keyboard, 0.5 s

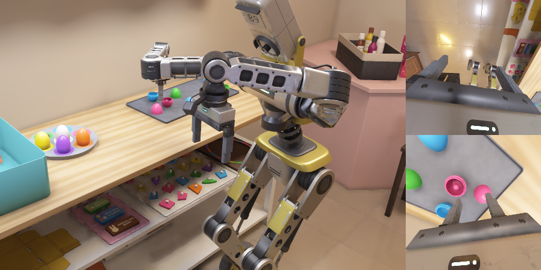R -149 804 1907, 0 100 0, 7 0 -100, 54. L 46 554 997, 0 100 0, -59 0 81, 110. Base. Camera 882, 2 46 89, 100 -5 0

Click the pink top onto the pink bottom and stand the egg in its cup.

R> a13 s22 q6 z13
